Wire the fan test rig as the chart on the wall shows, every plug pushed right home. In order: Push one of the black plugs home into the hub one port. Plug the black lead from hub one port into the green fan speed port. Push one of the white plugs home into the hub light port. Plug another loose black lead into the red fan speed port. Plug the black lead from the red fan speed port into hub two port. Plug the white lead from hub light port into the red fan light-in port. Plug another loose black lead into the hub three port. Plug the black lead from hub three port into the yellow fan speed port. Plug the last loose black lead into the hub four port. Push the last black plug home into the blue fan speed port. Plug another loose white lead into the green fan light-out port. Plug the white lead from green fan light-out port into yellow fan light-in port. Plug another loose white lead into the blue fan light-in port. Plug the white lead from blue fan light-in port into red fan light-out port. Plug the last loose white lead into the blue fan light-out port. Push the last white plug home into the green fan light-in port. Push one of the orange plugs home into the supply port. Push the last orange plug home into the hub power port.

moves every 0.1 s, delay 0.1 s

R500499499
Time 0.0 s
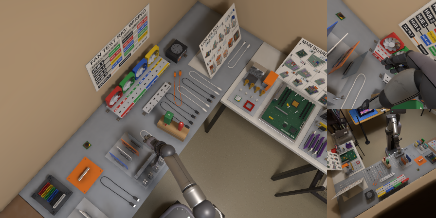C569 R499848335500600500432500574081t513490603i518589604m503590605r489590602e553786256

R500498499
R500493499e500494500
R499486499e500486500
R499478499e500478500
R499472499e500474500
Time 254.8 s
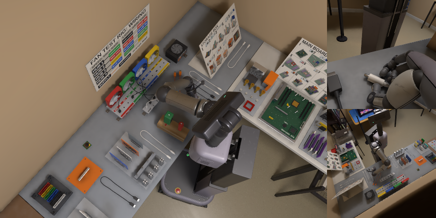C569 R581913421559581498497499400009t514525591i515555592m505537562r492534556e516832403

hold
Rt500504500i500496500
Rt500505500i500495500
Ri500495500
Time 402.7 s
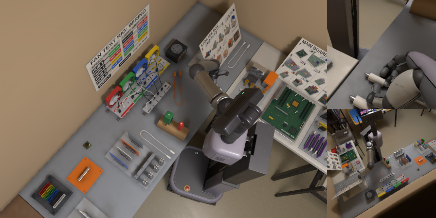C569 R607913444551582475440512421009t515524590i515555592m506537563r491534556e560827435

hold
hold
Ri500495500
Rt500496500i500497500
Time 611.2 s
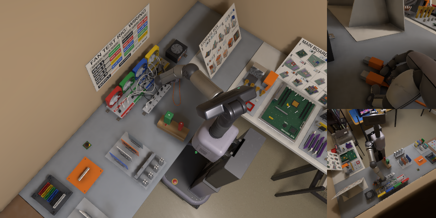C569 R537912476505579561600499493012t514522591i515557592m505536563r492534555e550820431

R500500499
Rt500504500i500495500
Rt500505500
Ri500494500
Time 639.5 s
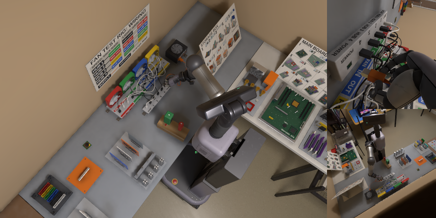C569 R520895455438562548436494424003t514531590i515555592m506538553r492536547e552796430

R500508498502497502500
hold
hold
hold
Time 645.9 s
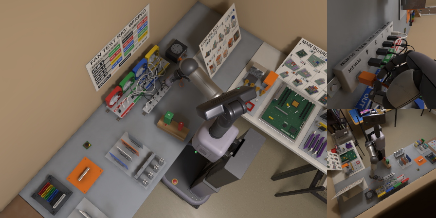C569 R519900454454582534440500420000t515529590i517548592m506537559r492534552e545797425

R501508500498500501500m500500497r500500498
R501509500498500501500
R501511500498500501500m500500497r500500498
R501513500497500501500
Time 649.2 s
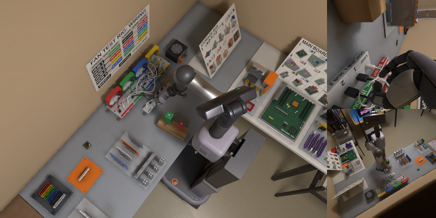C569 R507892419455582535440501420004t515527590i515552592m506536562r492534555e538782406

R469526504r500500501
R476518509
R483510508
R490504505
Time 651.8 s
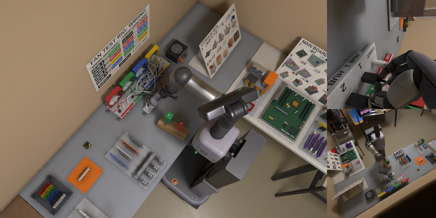C569 R496902422450581532440495420002t514528590i516547588m505537556r492534550e535795412

R499497500t501498501r500500505
R499496499i499507504m500500505
Rt500497501i499506503
Rt500497501i499505502m500501503
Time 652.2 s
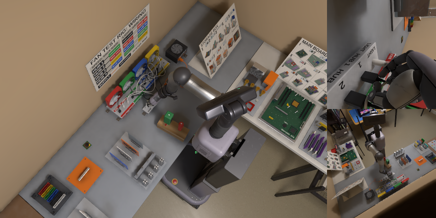C569 R496901422454582534440500420004t515527590i515552591m505536561r491534555e535793410

Ri499500500
Ri500498499m499501501
hold
R504497497
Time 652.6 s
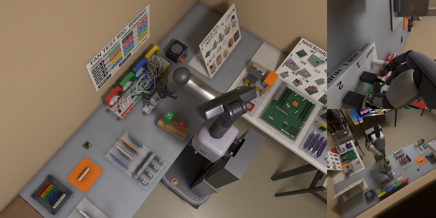C569 R495901422454582534440500420008t515525590i514555592m505536564r491534556e535792409

R512492492t499498501
R521481489499500498500t499495501i500502500
R527466488497500496500t500498500m500500499
R531451495495500493500t499492500i499508500
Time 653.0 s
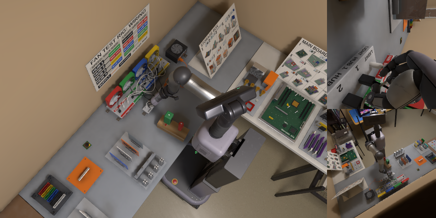C569 R498899420455582534440500420010t514523591i515554592m505537564r491534556e535789409

R532441504493500490500t499492499i499509500
R534438516491500487500t499494500
R535439526489500484500t499490501i499512503e533454487
R534445531489500483500t499494500i499506500e525466487
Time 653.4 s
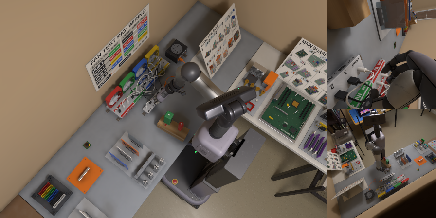C569 R509881420462588528441500420022t514515591i514563592m505537563r491534556e544772405

R531453530490500484500t499491505i499512508
R525462526492500487500t500497502i500504502
R519471520494500490500t500494507i500509509
R513481513496500493500t500489509i500514506
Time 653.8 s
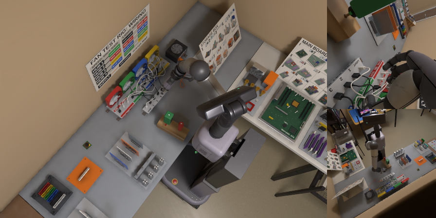C569 R520865429478596516441500420037t513507594i512575598m505537563r491534556e551762401

Rt502485508
R503496501t501488504
Rt500494501
Rt499497500
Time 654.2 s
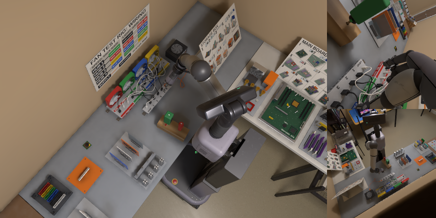C569 R524860432483598513441500420058t514492603i512589604m505537563r491534556e552761400

hold
hold
hold
hold
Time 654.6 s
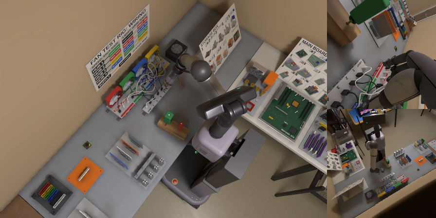C569 R524860432484598513441500420061t513490603i512589604m505537563r491534556e552761400

hold
hold
hold
hold
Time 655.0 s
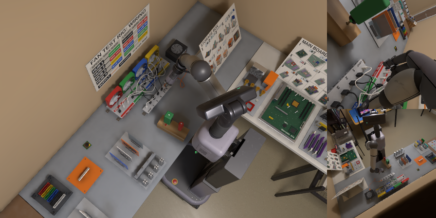C569 R524860432483598513441500420061t513490603i512589604m505537563r491534556e552761400

done
